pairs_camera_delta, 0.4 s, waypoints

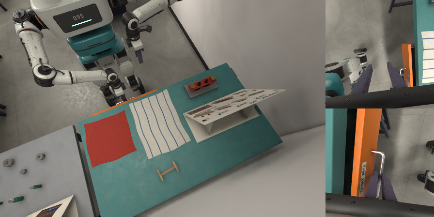R -265 -53 1101, 12 54 83, -39 -74 54, 12. L -144 -311 954, 2 35 94, 41 85 -33, 46. Base. Camera 1758, -2 -35 -94

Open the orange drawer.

R: position x=-50 y=-105 z=+41 rotation rx=+0.7 ry=-0.3 rz=+0.2 grip=-12 | L: position x=+0 y=-1 z=+0 rotation rx=-0.1 ry=+0.1 rz=+0.1 | base forward=+0 left=+0 turn_left=+0.0
